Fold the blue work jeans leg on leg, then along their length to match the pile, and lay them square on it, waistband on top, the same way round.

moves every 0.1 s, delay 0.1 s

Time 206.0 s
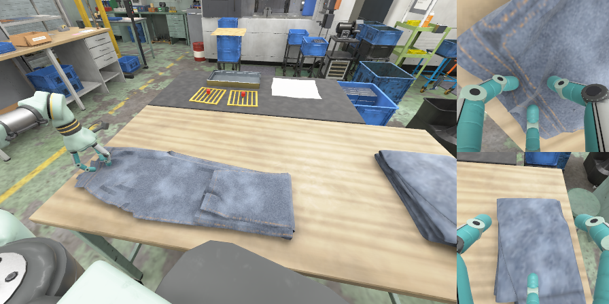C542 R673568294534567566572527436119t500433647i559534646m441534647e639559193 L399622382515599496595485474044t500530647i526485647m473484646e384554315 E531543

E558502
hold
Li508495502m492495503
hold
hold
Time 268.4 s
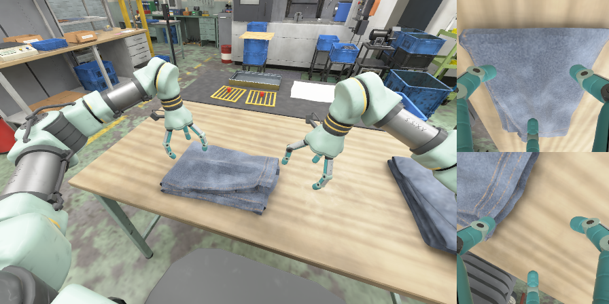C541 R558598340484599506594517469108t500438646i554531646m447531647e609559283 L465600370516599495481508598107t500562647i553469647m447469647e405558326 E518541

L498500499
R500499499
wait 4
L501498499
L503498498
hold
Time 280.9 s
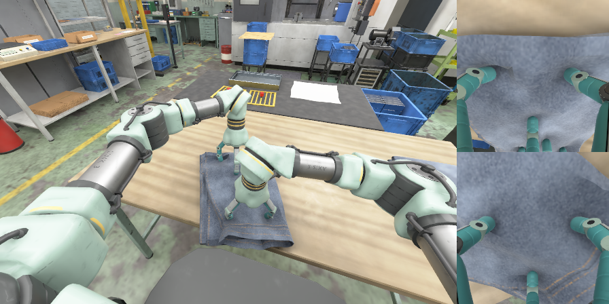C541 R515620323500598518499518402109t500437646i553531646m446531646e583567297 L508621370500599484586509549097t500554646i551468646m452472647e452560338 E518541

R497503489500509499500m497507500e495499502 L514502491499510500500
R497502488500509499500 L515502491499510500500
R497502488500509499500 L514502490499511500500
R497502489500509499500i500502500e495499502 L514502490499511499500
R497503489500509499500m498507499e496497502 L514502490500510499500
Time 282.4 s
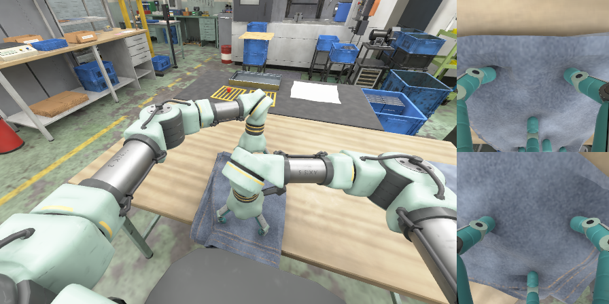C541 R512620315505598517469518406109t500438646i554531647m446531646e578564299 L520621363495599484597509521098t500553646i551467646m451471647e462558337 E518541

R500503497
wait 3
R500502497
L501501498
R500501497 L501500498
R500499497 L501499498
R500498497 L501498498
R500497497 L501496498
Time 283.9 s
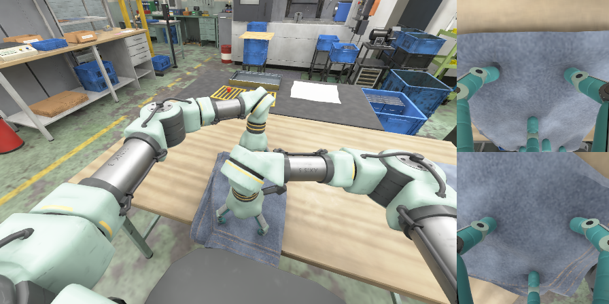C541 R512618314505598517469518407100t500443647i549529647m450530647e578563299 L520619362494598483598509520095t500554646i549471647m451472647e462556337 E518541

R501488499t500526496i469482492m532481492 L500488499m498499500e502499499
R502487499i483490495m517489495 L500488499502498498500e498500501
R504487498500499502500t500485502i520511504m480511504 L500487499503495497500
R509486498501499503500t500472504i532518506m468518506 L499486499505492496500
R509490498501499503500 L499489498504494496500
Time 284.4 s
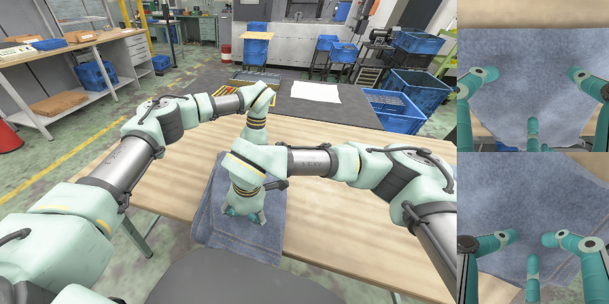C541 R513613314504598517469517406056t500460646i529517645m471517645e580559299 L520614362497599485597506523099t500558646i550471647m450471647e459555337 E518541

R507494499t500488500
hold
L500499499
hold
hold
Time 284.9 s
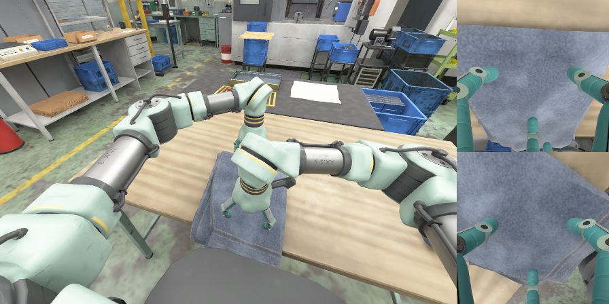C541 R515611314502598518470517406100t500442647i550529647m450529647e582559298 L520612362501599488596503527099t500558646i550471647m450471647e457555338 E518541

L500498498 B498500500
B492501500
B482503500
B472505500
B462507500
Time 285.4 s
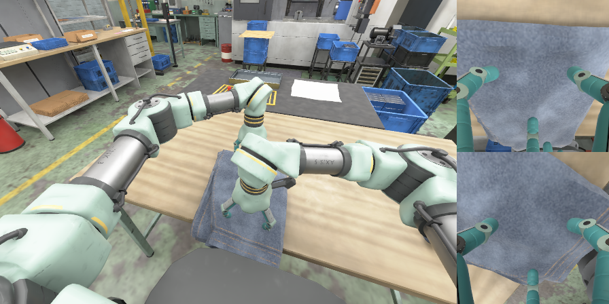C542 R514611313502598517469517406100t500442647i550529647m450529647e580559295 L520613361500599487596503527099t500558646i550471647m450471647e454555334 E518541

B453508501
B446509501
B441511501
B437512500
B433512500
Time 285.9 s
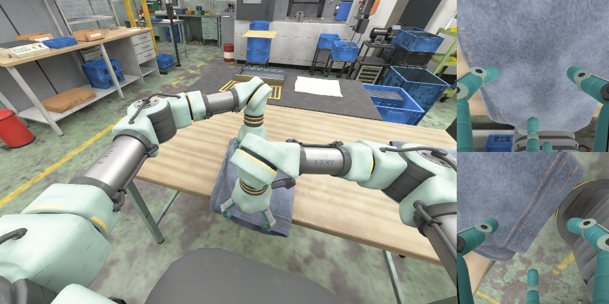C541 R514611314502598518470518406100t500442647i550529647m450529647e582559298 L520612362501599488596503527099t500558646i550471647m450471647e456555337 E518541

B432511501
B432511501
B434512500
B438511500
B443510501
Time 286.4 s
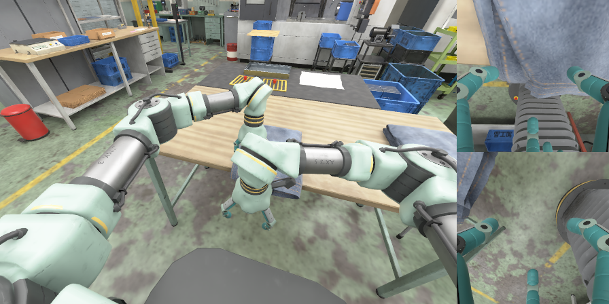C541 R515611315502598518469518406100t500442647i550529647m450529647e581559296 L520612362501599488596503527099t500558646i550471647m450471647e455555335 E518541

B449509501
B457508500
B465506500
B475504500
B485502500
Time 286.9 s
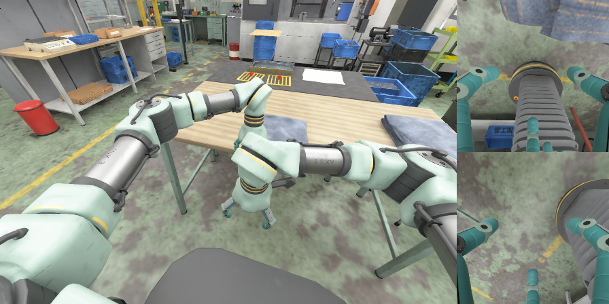C541 R515611315502598518469518406100t500442647i550529647m450529647e583559298 L521612363501599488596503527099t500558646i550471647m450471647e457555338 E518541

hold
hold
hold
hold
hold
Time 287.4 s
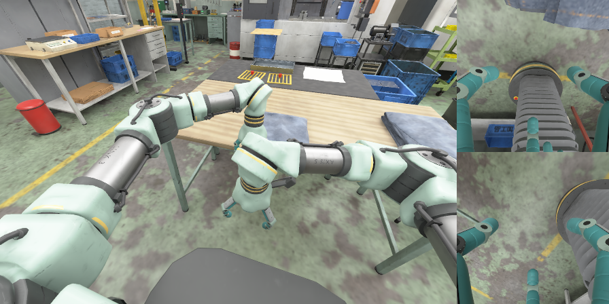C541 R515612314502598517469517406100t500442647i550529647m450529647e582559297 L520613362500599488596503527099t500558646i550471647m450471647e457555337 E518541

hold
hold
hold
hold
E488494
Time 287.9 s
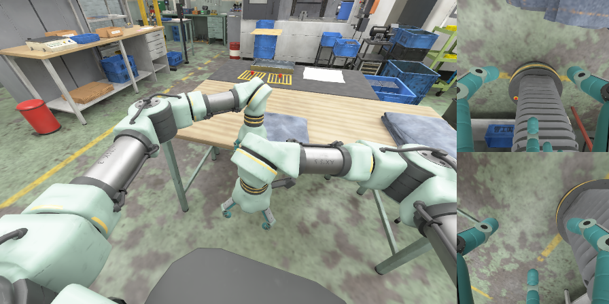C541 R515611314502598518469517406100t500442647i550529647m450529647e582559298 L520612362501599488596503527099t500558646i550471647m450471647e457555338 E518541

L500498498 E464481
E439468
E429462
E442469
hold
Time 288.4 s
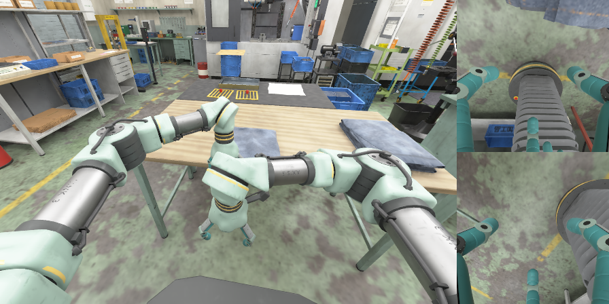C534 R493614314498598518492517402100t500442647i550529647m450529647e563562314 L488615362503599488587503549099t500558646i550471647m450471647e432558323 E505534

hold
hold
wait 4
R501498499
R503498499 L500498499501500500500
R505498499 L500498499501499500500
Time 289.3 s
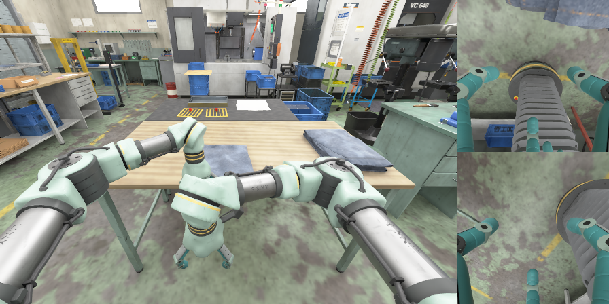C532 R486615313497598517500517402100t500442647i550529647m450529647e556563319 L476616360504599489583503556099t500558646i550471647m450471647e424559317 E500532

R508497499501500501500 L500497499502498499500
R510497500 L501497499503498499500
R513496501501499502500 L500496499504498499500
R516496502501499502500 L501495499504497498500
R518495502501499502500 L501494499505496498500
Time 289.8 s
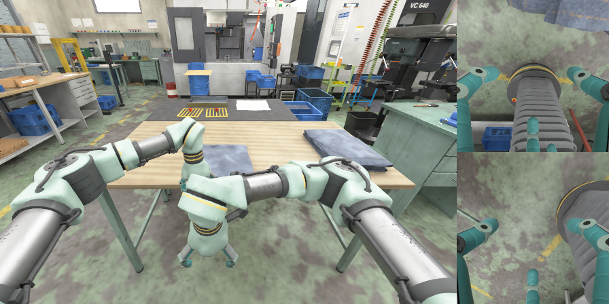C532 R490615313495598518501518402100t500442647i550529647m450529647e561563318 L476616360506600492582500558099t500558646i550471647m450471647e421560316 E500532

R520495503501499502500 L501494499506495498500
R522494504502499503500 L500494499506495498500
R524494506502499503500 L500493500507495497500
R526493507502499503500 L500493500508494497500
R526493509502499503500 L501493500508494497500
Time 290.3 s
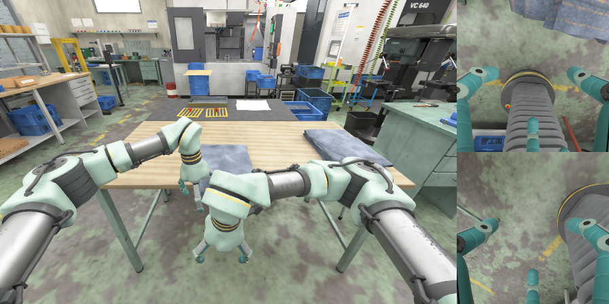C532 R498613316491597520501521402100t500442647i550529647m450529647e573563317 L476614361509600501577492563099t500558646i550471647m450471647e416561315 E500532

R525493510502498503500 L501494500508494497500
R523494511502498503500 L501494500508494497500
R521494512502498504500 L501494500509493497500
R519494512 L501493500509493497500
R518494513502499503500 L501493500508493497500
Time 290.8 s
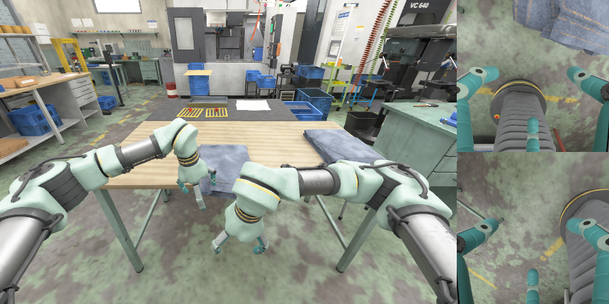C532 R508611320486596523503523403100t500442647i550529647m450529647e586563313 L477612362513598514571481568099t500558646i550471647m450471647e412563313 E500532

R516494514504496502500 L501494500508494497500
R515494515506493500500 L501494500508494497500
R514494516508491499500 L501495500509494497500
R514493518509490498500 L501494500509494496500
R513493521509490498500 L501495500508494496500
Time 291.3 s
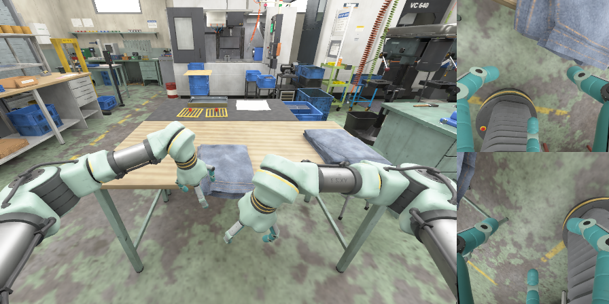C532 R514608327483594528510530405100t500442647i550529647m450529647e594562310 L477610363515595527563469571099t500558646i550471647m450471647e408565311 E500532

R513494523509490498500 L501495500508494495500
R512495524509490497500 L501496500508494495500
R511495525509489497500 L501496501508495494500
R509495525510489498500 L502495501508496494500
R507495526510490498500 L501496501508496493500
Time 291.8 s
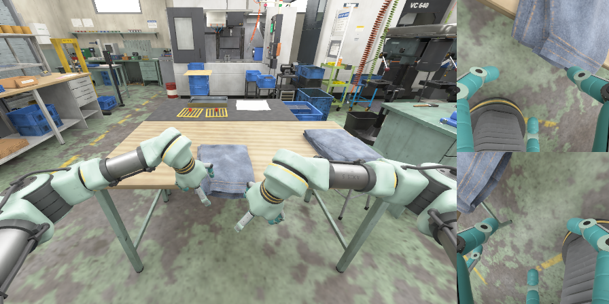C532 R519607336481591536524540411100t500442647i550529647m450529647e599560307 L478608364519590538555458572099t500558646i550471647m450471647e405568309 E500532

R505496525510490498500 L502495500508495493500
R504496525509491498500 L502496500507495493500
R503497525510494500500 L502496501507495494500
R501498524510497502500 L502496501508496494500
R500499524511500504500 L502497501508496494500
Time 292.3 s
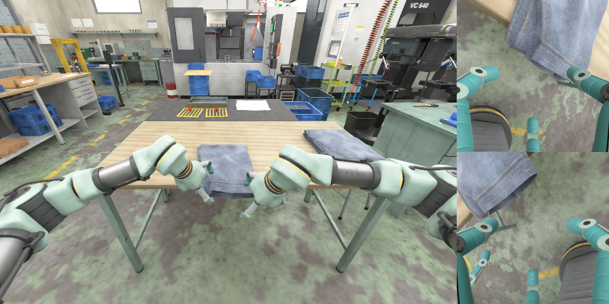C532 R521605349478586547536552423100t500442647i550529647m450529647e602561305 L479607365525583550545445570099t500558646i550471647m450471647e402574307 E500532

R499498524511501505500 L503496501508496493500
R499499523511502505500 L503497500507496494500
R499498521510501505500 L503496501507496494500
R499499519509501504500 L503497500506496495500
R499498517508501504500 L502498500506496495500
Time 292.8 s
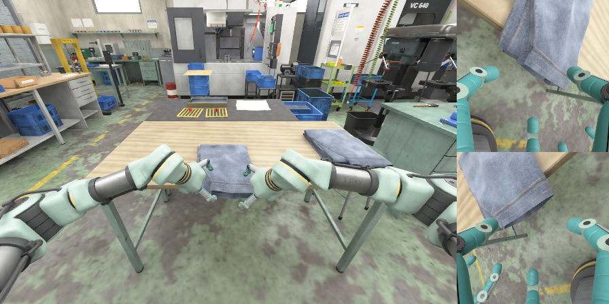C532 R520605359473576559532565431100t500442647i550529647m450529647e603566304 L480605366528575560535434566099t500558646i550471647m450471647e400579305 E500532

R498499515506501503500 L502498500505497496500
R498499512506501503500 L502498500504498497500
R498499510505501502500 L501498500503498497500
R498499507504501502500 L501499500
R499498505 L501499499502499498500
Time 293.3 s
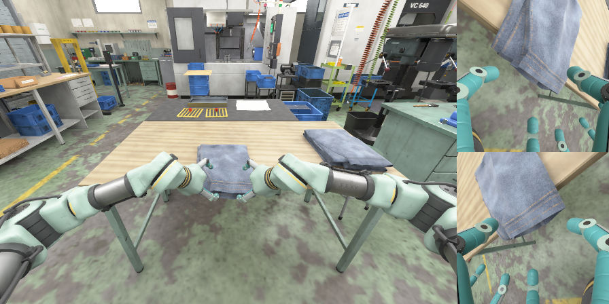C532 R520605365471570565528572436100t500442647i550529647m450529647e603570304 L481605366530570565529428563099t500558646i550471647m450471647e400581304 E500532

R499499503502500501500
hold
L500498499
hold
hold
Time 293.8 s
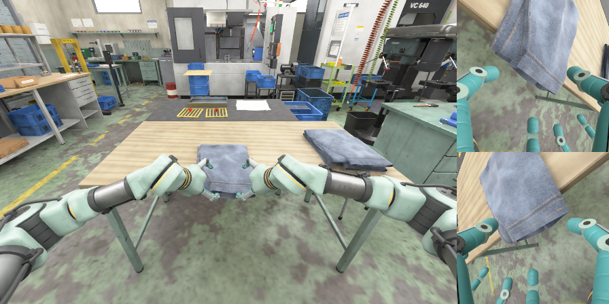C532 R519605367470568567527573438100t500442647i550529647m450529647e603571304 L481605367530568567528427562099t500558646i550471647m450471647e400582303 E500532

hold
hold
R499498499 L499498499
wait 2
R499499499
hold
L500499499
hold
R500500498 L500501499
R500506498e499509500 L500506499e500505501
R500514498e499517500 L500514499e500514501
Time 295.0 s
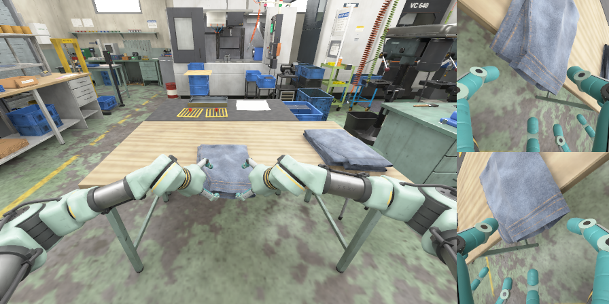C532 R519605367470568567527573438100t500442647i550529647m450529647e603571304 L481605367530568567528427562099t500558646i550471647m450471647e399582303 E500531

R500524499e499526500 L500523499e501523501
R500530499e499531500 L500530499e501530500
R500531500e499532500 L500531499e501532500
R500531499e499533500 L500531499e501532500
R500528499e499531500 L500529499e501531500
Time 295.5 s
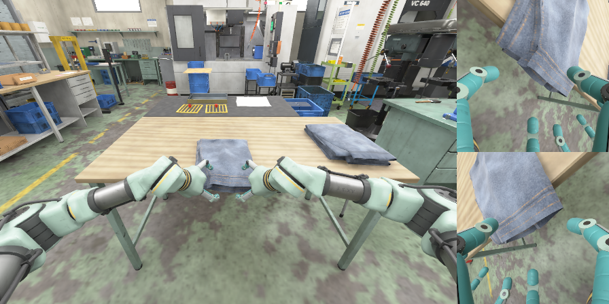C532 R519606367470568567527573438100t500442647i550529647m450529647e603572304 L481606367530568566528427562099t500558646i550471647m450471647e399582303 E500532

R500527499e499530500 L500527499e501529500
R500524499e499527501 L500525499e501527500
R500524499e499527501 L500524499e501527501
R500521499e499525501 L500521499e501526501
R500515499e499520501 L500515499e501520502
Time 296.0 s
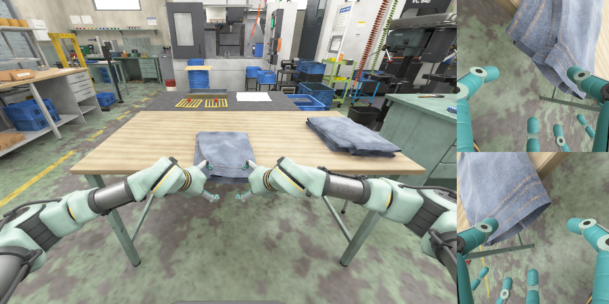C532 R519606367470568567527573438100t500442647i550529647m450529647e603572304 L481606367530568567528427562099t500558646i550471647m450471647e399582303 E500532

hold
hold
hold
hold
hold
R500500499
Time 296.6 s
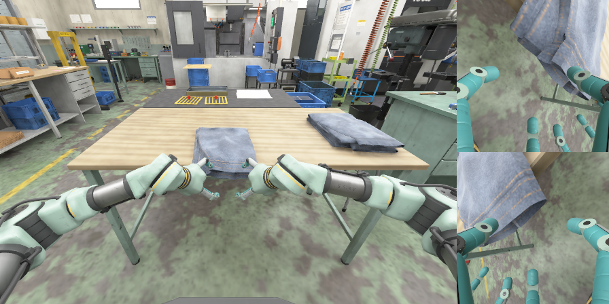C532 R519605367470568567527573438100t500442647i550529647m450529647e603571304 L481605367530568567528427562099t500558646i550471647m450471647e399581303 E500532

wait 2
R499500497499498500500
R498502495499496500500
R497503492498494500500
R497505489497492500500
R496506487496490500500
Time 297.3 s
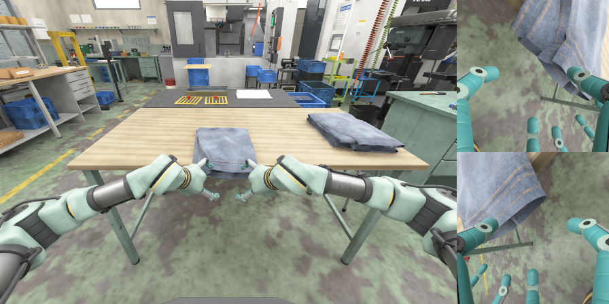C532 R518606365467569564530572438100t500442647i550529647m450529647e604571303 L481605367530568567528427562099t500558646i550471647m450471647e399581303 E500532

R494507484496487500500e508500495
R493507481496485501500
R492506478496483503500
R491505476496482504500
R490502474496481506500e513504490
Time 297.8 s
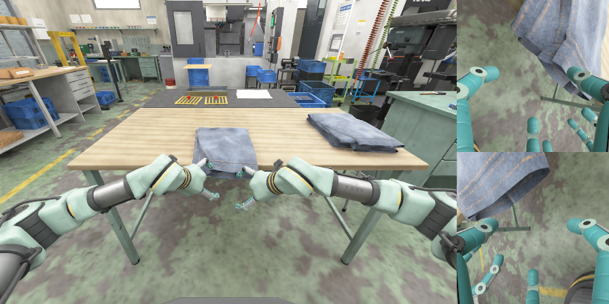C532 R515609358455572553541569441100t500442647i550529647m450529647e608572300 L481605367530568567528427562099t500558646i550471647m450471647e399581303 E500532

R490500472497480508500e514502489
R490496471497480511500e515501488
R490492471499481513500e515502487
R490486472500482515500e516503486
R492481474502484517500e516502485
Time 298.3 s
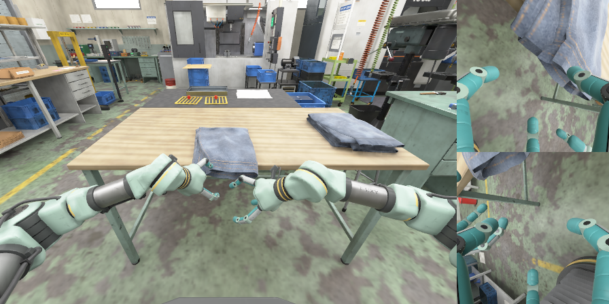C532 R510608346433566534547573451100t500442647i550529647m450529647e614573295 L481605367530568567528427562099t500558646i550471647m450471647e399581304 E500532

R494476478503486520500e516503484
R497472483505489521500e517502483
R500468488506493522500e517503482
R504465494507497523500e516503482
R510463500508502523500e516502481
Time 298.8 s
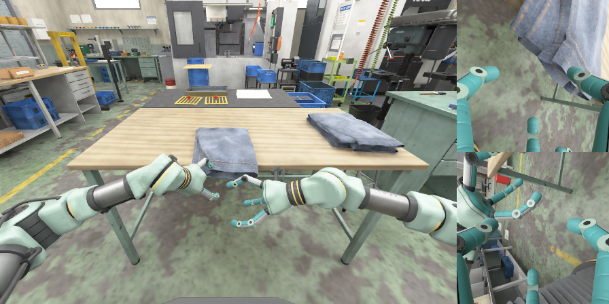C532 R508597338413542525532587463100t500442647i550529647m450529647e621573288 L481605367530568567528427562099t500558646i550471647m450471647e399581303 E500532

R516463507509506522500e516503480
R522465513510511521500e515503480
R528468519510515518500e514504480
R534472524509519516500e514502480
R540477527508522513500e513502480
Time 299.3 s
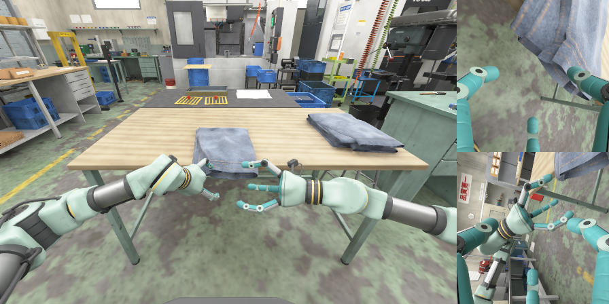C532 R516582344409512539501597474100t500442647i550529647m450529647e628573279 L481605367530568567528427562099t500558646i550471647m450471647e399581304 E500532

R545484529507524509500e513501480
R549490529505526505500e512501480
R553497529503527502500e511500481
R556504527501528499500e511499481
R557510523499527496500e510498482
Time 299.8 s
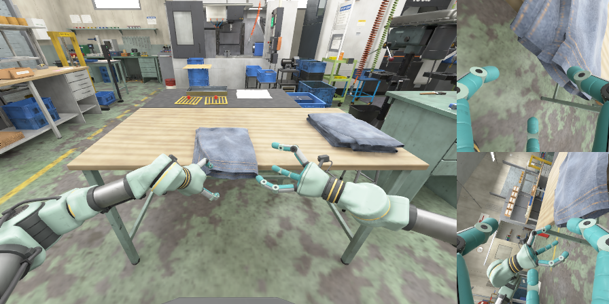C532 R537577357428498569484598485100t500442647i550529647m450529647e634572270 L481605367530568567528427562099t500558646i550471647m450471647e399581304 E500532

R557514519498526494500e509498483
R556518514496525491500e508497484
R554521510494523490500e507498485
R550522505493521489500e507496486
R547523502492518489500e506497487
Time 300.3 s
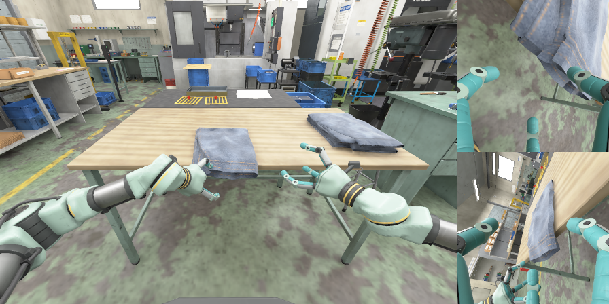C532 R561585365457508590489598486100t500442647i550529647m450529647e637571262 L480605367530568567528427562099t500558646i550471647m450471647e399581304 E500532

R542523499492516489500e505498489
R538521497492514490500
R533519495492512491500
R528516494492510492500
R522513494493508493500
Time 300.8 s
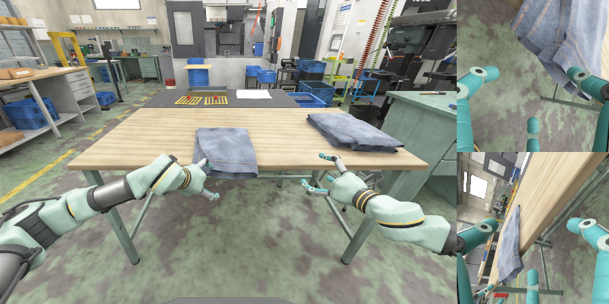C532 R579594364479523595499597476100t500442647i550529647m450529647e639569258 L480605367530568567528427562099t500558646i550471647m450471647e399581304 E500532

R516510494495505494500
R511507495496504496500
R507503497498502497500
R503501498
hold
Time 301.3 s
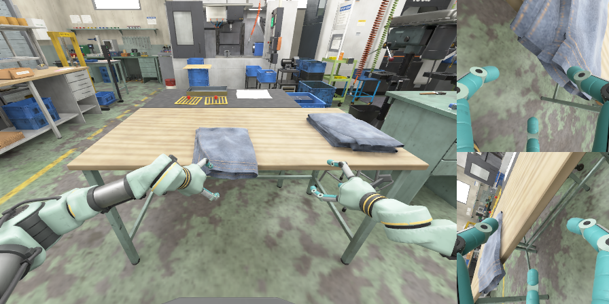C532 R585599363487531594504595470100t500442647i550529647m450529647e640568256 L480605367530568567528427562099t500558646i550471647m450471647e399581304 E500532

hold
hold
hold
hold
R498498499
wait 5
L500499498500501500500
L502500496500502500500
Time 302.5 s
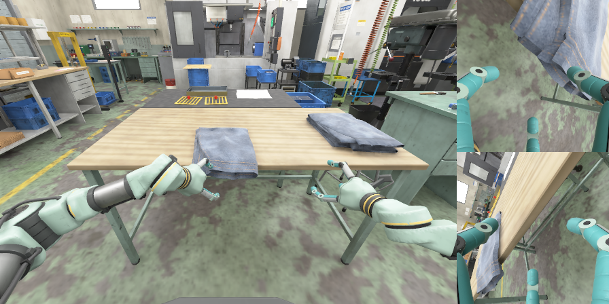C532 R585599362487531594504595470100t500442647i550529647m450529647e640568256 L480605367530568567528427562099t500558646i550471647m450471647e399581304 E500532

L504501495499504499500
L506502493498506498500
L508502491497507498500
L510502489497509497500e498501498
Re499504502 L513501487496511496500e497500498
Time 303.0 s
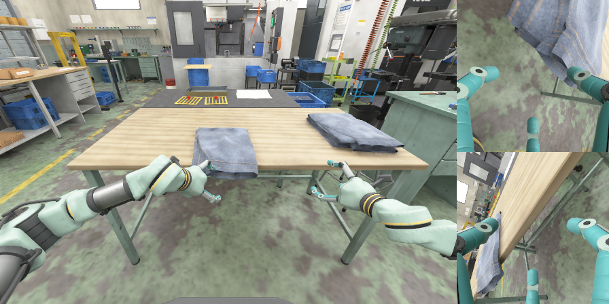C532 R585599362487531594504595470100t500442647i550529647m450529647e640568256 L483606365536569562531428562099t500558646i550471647m450471647e399582303 E500532

L514501485496512495500e496501497
L516500483496514494500e497503497
L518499481496514492500e496504496
L519497479496515491500e496504496
L520494478495516489500e496504496
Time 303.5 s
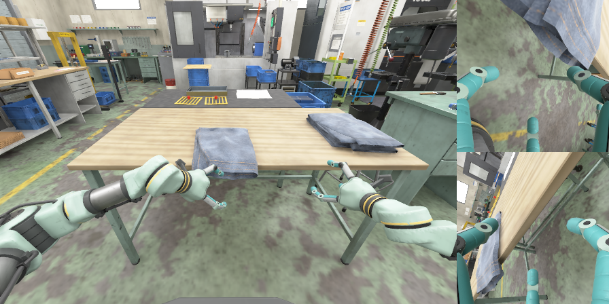C532 R585599362487531594504595470100t500442647i550529647m450529647e640569256 L490607358552569551537429560099t500558646i550471647m450471647e397583302 E500532

L520491477496517487500e495504495
L521487476496516485500e494504495
L520482476496515483500e494505494
L520477476497514481500e494505494
L518472478497513479500e494504494
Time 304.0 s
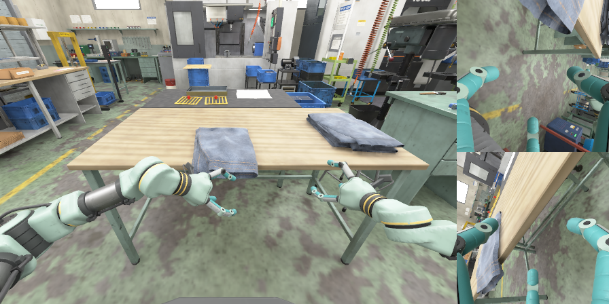C532 R585599363487531594504595470100t500442647i550529647m450529647e640569256 L500602348574559532536425556099t500558646i550471647m450471647e394584300 E500532

L515468480498512477500e493505493
L512463484498509475500e494506493
L508459488498507473500e493506492
L504456493498504472500e493506492
L499454499498500472500e493505492
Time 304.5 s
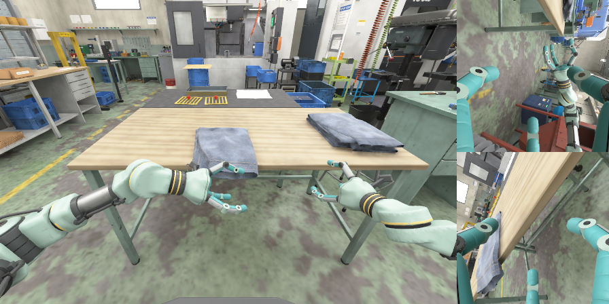C532 R585599363487531594504595470100t500442647i550529647m450529647e640569256 L506587341593531519517418555099t500558646i550471647m450471647e391586297 E500532

L494453505497497472500e494506492
L489453512497494472500e494506492
L483455518496490473500e494507492
L476459524495487474500e493507491
L471464529494484475500e494508491
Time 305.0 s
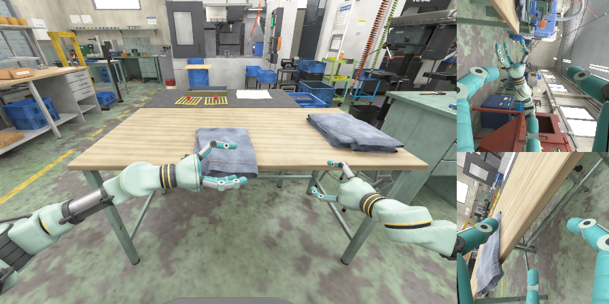C532 R585599363487531594504595470100t500442647i550529647m450529647e640569256 L504570344597498523485420557099t500558646i550471647m450471647e389587294 E500531

L470470534494481478500e495506493
L475480535495479482500e501506498
L485490532498477487500e506505503
L495502528499476493500e512505508
L501511526499476498500e515504511
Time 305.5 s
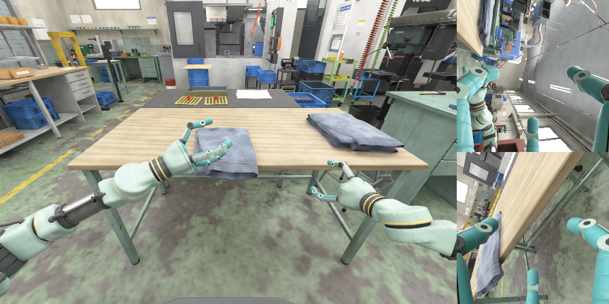C532 R585599363487531594504595470100t500442647i550529647m450529647e640569256 L493558360582472551446434552099t500558646i550471647m450471647e388589293 E500532

L502518522498477503500e515503512
L501523520497477507500e515502512
L500529517496477510500
L499532514495478513500
L498535511495480516500
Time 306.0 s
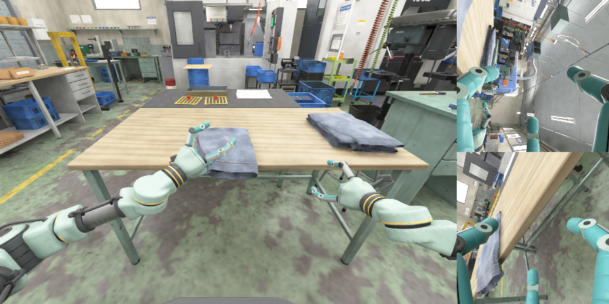C532 R585599363487531594504595470100t500442647i550529647m450529647e640569256 L493565369564478573436432535099t500558646i550471647m450471647e392589296 E500532

L496537507494481518500
L495538504494483520500
L494538501494484522500
L493537499494486523500
L493535496494488523500
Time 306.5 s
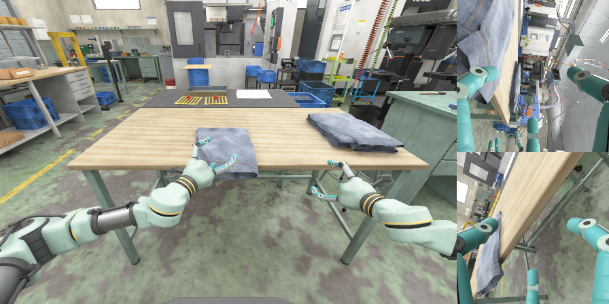C532 R585599363487531594504595470100t500442647i550529647m450529647e640569256 L491583373544500590449417525099t500558646i550471647m450471647e399588301 E500532

L492532494494490523500
L491529493494491523500
L491526492495492522500
L492523491496494521500
L492521491496495520500
